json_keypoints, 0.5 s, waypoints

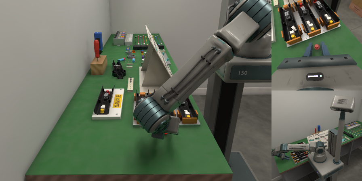R 359 -380 28, -72 24 -65, 31 95 0, 29. Base. Camera 995 -457 446, -91 -3 -40, -2 100 -1
{"arm": {"points": [445.7, -409.5, 105.6, 351.0, -403.8, 28.0, 366.5, -357.0, 28.3]}, "base": [0.0, 0.0, 0.000]}

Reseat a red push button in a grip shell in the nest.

{"arm": {"points": [421.7, -392.6, 140.5, 353.1, -402.6, 40.3, 359.6, -360.8, 40.6]}}
